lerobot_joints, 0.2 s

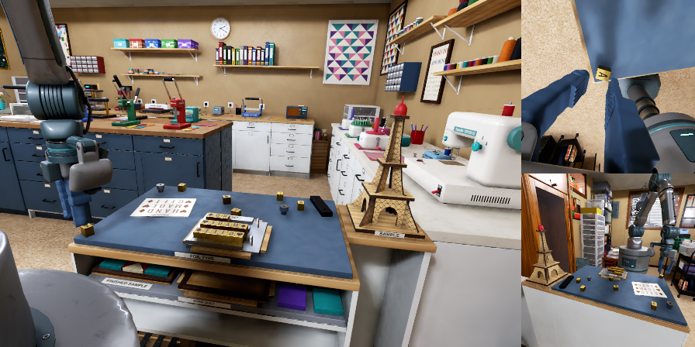R joints -42 31 126 -1 23 -124, 351 289 63, 1 0 -100, -23 -97 0, 29. Torso joints 206. Base. Camera 11 -259 340, 89 35 -30, 38 -92 3
{"j1.pos": -42.3, "j2.pos": 30.8, "j3.pos": 125.6, "j4.pos": -0.9, "j5.pos": 23.1, "j6.pos": -123.6, "grip.pos": 33, "t1.pos": 205.7, "forward.pos": 0.0, "left.pos": 0.0, "turn_left.pos": 0.0}

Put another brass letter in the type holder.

{"j1.pos": -42.1, "j2.pos": 31.7, "j3.pos": 125.7, "j4.pos": -0.9, "j5.pos": 22.2, "j6.pos": -124.2, "grip.pos": 33, "t1.pos": 205.7, "forward.pos": 0.0, "left.pos": 0.1, "turn_left.pos": 0.0}
